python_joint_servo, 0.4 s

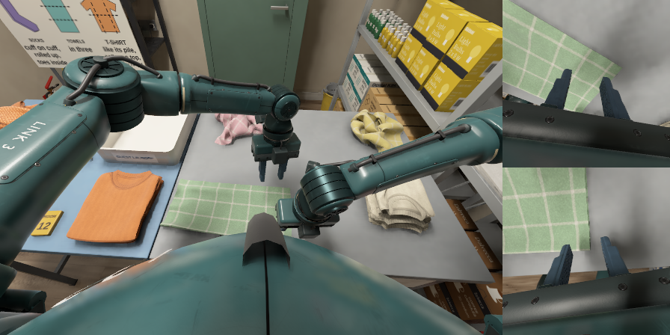R joints 91 31 -116 133 62 -71 102, 307 -89 889, 16 4 -99, 10 -99 -3, 42. L joints 88 2 -107 72 102 -79 -99, 444 -34 899, -18 3 -98, 24 -97 -7, 42. Torso joints 430. Base. Head 3 51. Camera 105 4 1352, 63 3 -78, 5 -100 0
right.servo_j([1.584, 0.548, -2.033, 2.313, 1.087, -1.232, 1.779])
right.gripper.move(0.042)
left.servo_j([1.534, 0.041, -1.859, 1.251, 1.787, -1.375, -1.721])
left.gripper.move(0.042)
torso.move(0.430)
base.move(0.000, 0.000, 0.000)
head.move(0.052, 0.892)

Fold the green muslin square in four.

right.servo_j([1.525, 0.528, -2.038, 2.289, 1.020, -1.230, 1.872])
left.servo_j([1.467, -0.065, -1.857, 1.120, 1.767, -1.389, -1.903])
